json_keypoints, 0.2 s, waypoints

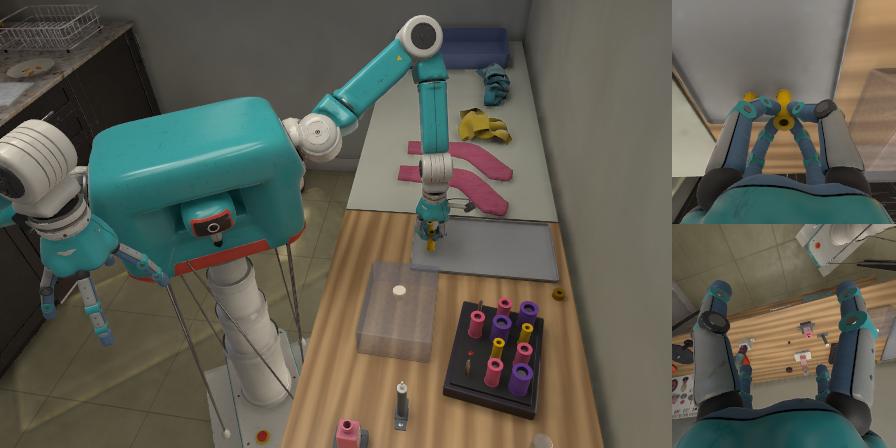R 468 -135 485, 0 0 -100, 0 100 0, 126, tips 0 -73 123, 72 0 123, 0 72 123, -72 0 123. L 133 528 67, -1 0 -100, 98 19 -1, 14, tips 0 14 122, 14 0 122, 0 -14 122, -14 0 122. Base. Camera 989 54 969, -73 19 -66, 31 95 -8
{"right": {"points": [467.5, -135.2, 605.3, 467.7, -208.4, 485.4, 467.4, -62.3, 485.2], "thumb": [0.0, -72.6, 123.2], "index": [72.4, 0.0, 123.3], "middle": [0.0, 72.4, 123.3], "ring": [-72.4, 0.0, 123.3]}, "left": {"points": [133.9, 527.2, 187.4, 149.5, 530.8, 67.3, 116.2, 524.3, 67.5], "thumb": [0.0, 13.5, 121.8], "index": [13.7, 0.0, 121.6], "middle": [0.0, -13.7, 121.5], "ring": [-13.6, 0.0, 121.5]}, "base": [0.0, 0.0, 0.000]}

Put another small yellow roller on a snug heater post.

{"right": {"points": [467.7, -135.5, 605.3, 467.7, -208.5, 485.3, 467.6, -62.4, 485.3]}, "left": {"points": [168.6, 525.1, 210.3, 177.2, 527.2, 90.2, 157.6, 523.5, 90.4], "thumb": [0.0, -15.6, 98.2], "index": [-25.7, 0.0, 84.3], "middle": [0.0, 24.9, 84.2], "ring": [25.8, 0.0, 84.2]}, "base": [-0.1, 0.0, 0.000]}
